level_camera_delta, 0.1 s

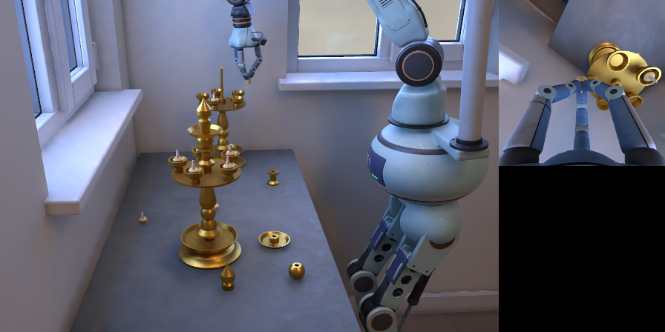R -9 351 1582, 8 100 5, -98 9 -17, 2, tips 0 -9 146, 8 4 147, -8 4 147. Base. Camera 648, 0 39 92, 100 1 0

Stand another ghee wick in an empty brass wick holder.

R457479518500489500498t500504498i495497497m505497497
